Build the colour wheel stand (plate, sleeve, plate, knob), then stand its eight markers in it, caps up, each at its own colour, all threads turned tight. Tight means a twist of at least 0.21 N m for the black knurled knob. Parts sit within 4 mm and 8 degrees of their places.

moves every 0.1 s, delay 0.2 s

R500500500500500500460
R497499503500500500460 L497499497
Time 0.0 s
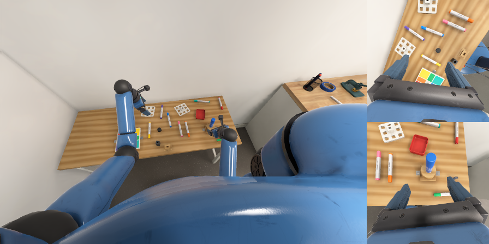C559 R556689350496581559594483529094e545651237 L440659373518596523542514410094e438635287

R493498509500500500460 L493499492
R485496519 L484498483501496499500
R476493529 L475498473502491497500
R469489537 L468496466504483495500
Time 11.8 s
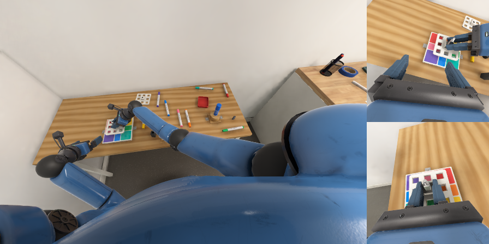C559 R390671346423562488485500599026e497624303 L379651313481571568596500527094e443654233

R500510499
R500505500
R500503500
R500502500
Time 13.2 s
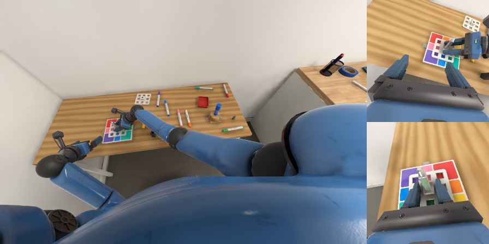C559 R390678346422562488485500599041e496623304 L379651313481571568596500527094e443654233

R504491500
R510484501
R519475500
R531474498500502499508
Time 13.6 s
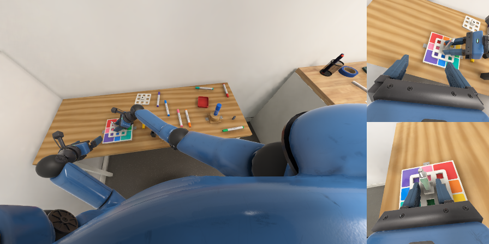C559 R391675346422562488485500599041e499626302 L379651313481571568596500526094e443654233

R542480495500505498500
R549488492500507498500
R553493491500509497500
R553496491500510497500
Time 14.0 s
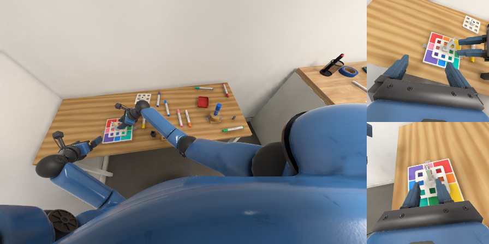C559 R404666345423563492489500599041e509636297 L379651313481571568596500526094e443654233

R553498491500510497500
R553500491499510497500
R553503491499509497500
R548506491500507497500
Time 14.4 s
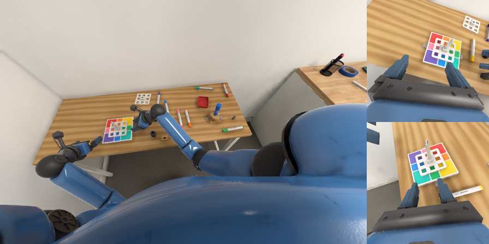C559 R431663341426567505506500600049e529649282 L379651313481571568596500526094e443654233

R539508492500505498500
R528510495
R516510497
R507508498
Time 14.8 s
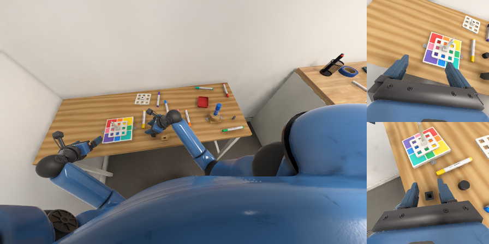C559 R450666337429569512516500599049e540653272 L379650313481571568596500526094e443654233

R502504500
hold
hold
hold
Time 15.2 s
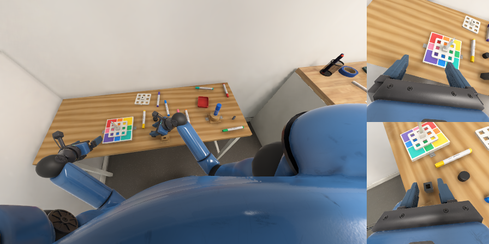C559 R453669337429569511516500599049e542653270 L379651313481571568596500526094e443654233

R497507499500498500500
R495515499500496500500
R494517499500497500500
R494516500
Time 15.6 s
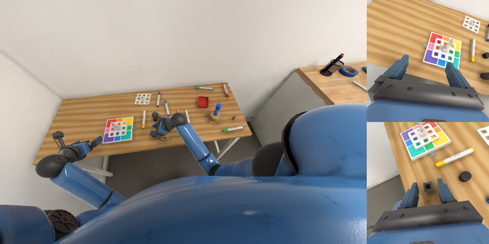C559 R452672337429569509513500599049e541653271 L379651313481571568596500527094e443654233

R495512500
R497507500
R498503500
hold
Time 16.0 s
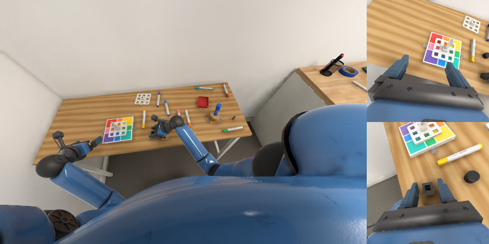C559 R450677337428569508512500599049e541653270 L379651313481571568596500527094e443654233

hold
R501500500500500500460
R501500500500499500460
R500499500500500500460
hold
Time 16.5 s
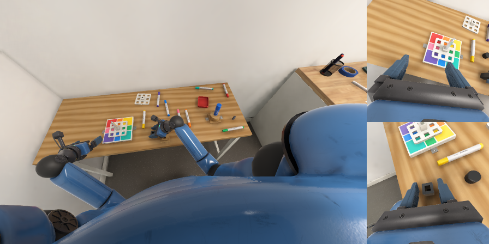C559 R450678337428569508512500599049e541653271 L379651313481571568596500527094e443654233

R500500499500500500460
hold
hold
hold
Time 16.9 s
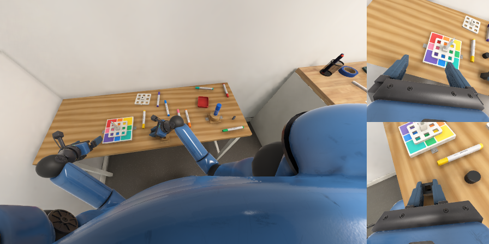C559 R450678337428569508512500599025e541653271 L379651313481571568596500527094e443654233

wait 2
R499494500
R497486501
R486477503500499500500
R473471504500497500500
R463470505500495500500
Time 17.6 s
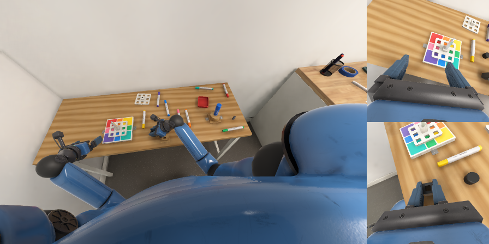C559 R449675337428569508512500599025e540653271 L379651313481571568596500527094e443654233

R456471507500493500500
R453473508500492500500
R452474507500492500500
R451476506500493500500
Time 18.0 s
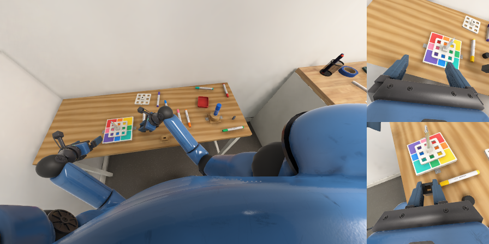C559 R434662339428570503504500600025e528648283 L379651313481571568596500527094e443654233

R451477507500493500500
R451479508500493500500
R453482507500494501500
R459488507500496501500
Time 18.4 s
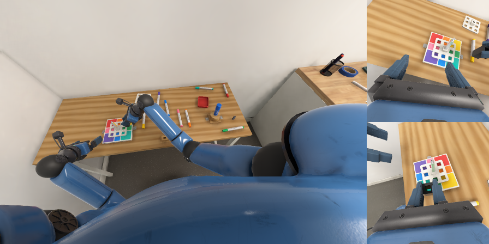C559 R409650343429570493491501600025e505633298 L379651313481571568596500527094e443654233

R467493506500498500500
R478497504501499500500
R487501502
R494502501
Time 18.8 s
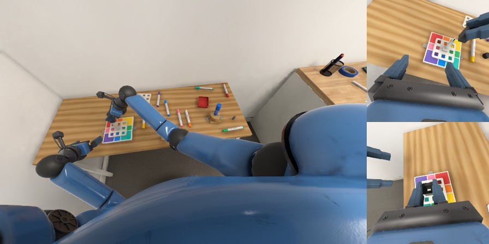C559 R393646345429570489485501599025e496623303 L379651312481571568596500527094e443654233

hold
hold
hold
R501503501
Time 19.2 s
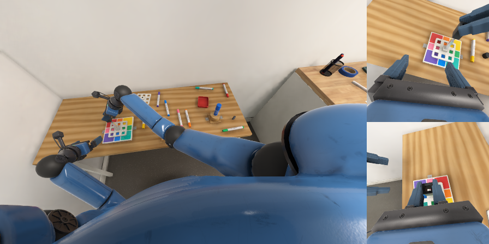C559 R389646346429570489485500599025e493620304 L379651313481571568596500527094e443654233

R502506501
R502508500
R501508500
R500508500
R500509500
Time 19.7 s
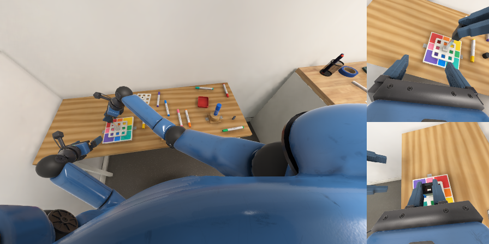C559 R390648346429570489485500599025e494621304 L379651313481571568596500527094e443654233

R500509500
R500508500
R500508500
R501509500
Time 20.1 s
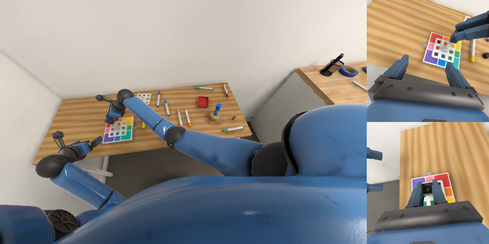C559 R390653346429570489485500599025e494621303 L379651313481571568596500527094e443654233

R500509500
R500509500
R500509500
R500510500
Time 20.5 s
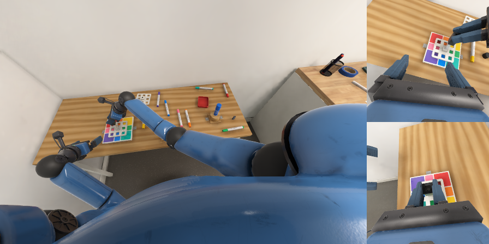C559 R390657346429570489485500599025e494622303 L379651313481571568596500527094e443654233

R500514500
R501518500
R501516500
R500512500
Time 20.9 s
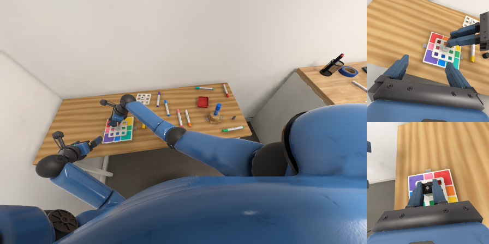C559 R390663346429570489485500599025e494622303 L379651313481571568596500527094e443654233

R500508500
R500505500
hold
R500501500
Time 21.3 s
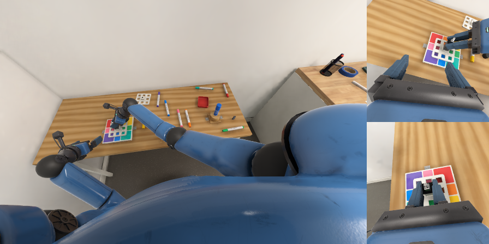C559 R390668346429570489485500599025e494622303 L379651313481571568596500527094e443654233

hold
hold
R500501500499500500515
hold
hold
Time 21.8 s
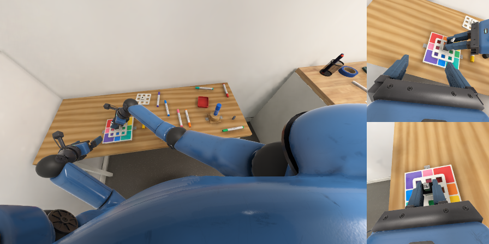C559 R390669346429569489485501599025e494621303 L379651313481571568596500527094e443654233

R500500500
hold
hold
R502496500
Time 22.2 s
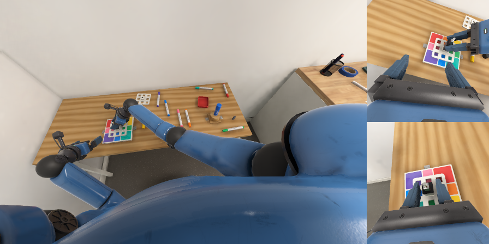C559 R390669346429569489485501599040e494621303 L379651313481571568596500527094e443654233

R505490500
R512481503503498500500
R522474507508495501500
R527475509515490502500
R528484511524484503500
